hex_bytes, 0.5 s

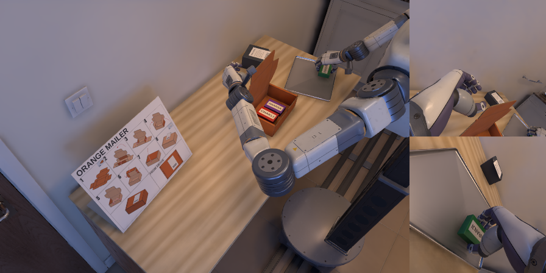R 627 1077 1294, 13 93 35, -94 0 35, 52, tips 16 12 125, 21 79 125, 4 78 126, -13 78 122, -27 75 109. L 147 792 950, 55 39 74, 76 13 -64, 29, tips 15 -25 125, 21 -69 125, 4 -69 125, -13 -70 122, -27 -72 109. Base. Camera 1103, 0 78 62, 100 0 0

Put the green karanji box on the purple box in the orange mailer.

95A9B25037147FE5AC9F580580D8028017E58017FE7DC7FB7FE7F27F5800800800800800800800800800B27800800800800800800800800800800800800800800800800800800
